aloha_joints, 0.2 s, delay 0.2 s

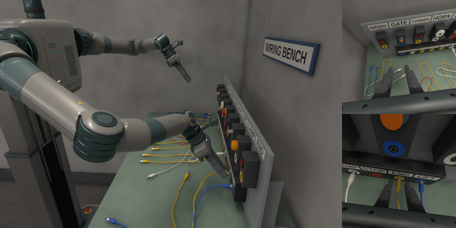R joints 64 24 -89 84 32 -63 73, 770 -113 81, 58 0 -81, 1 -100 0, 34. L joints 60 72 -57 125 57 -76 52, 611 407 322, 57 0 -82, 1 -100 1, 34. Torso joints 860. Base. Camera 667 -794 607, -13 91 -38, 99 12 -3
[1.046, 1.253, -1.001, 2.174, 1.002, -1.318, 0.910, 0.27, 1.113, 0.427, -1.554, 1.458, 0.559, -1.103, 1.270, 0.27, 0.860, 0.000, 0.000, 0.000]

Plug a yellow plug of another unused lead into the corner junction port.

[1.015, 1.243, -1.014, 2.228, 0.974, -1.302, 0.917, 0.27, 1.135, 0.506, -1.536, 1.618, 0.571, -1.187, 1.293, 0.27, 0.860, 0.000, 0.000, 0.000]
